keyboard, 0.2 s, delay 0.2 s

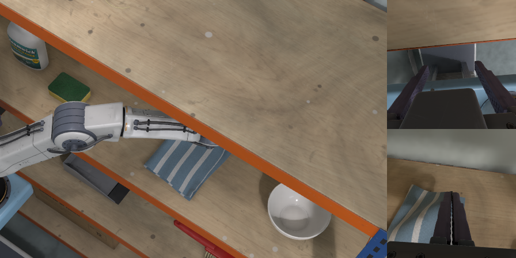R 213 1363 875, 38 65 66, 87 0 -50, 2. L -447 1463 886, 0 100 0, 84 0 -55, 80. Camera 2434, 6 86 51, 100 -7 0

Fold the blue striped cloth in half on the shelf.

R> d1 f18 w4 e2 z40
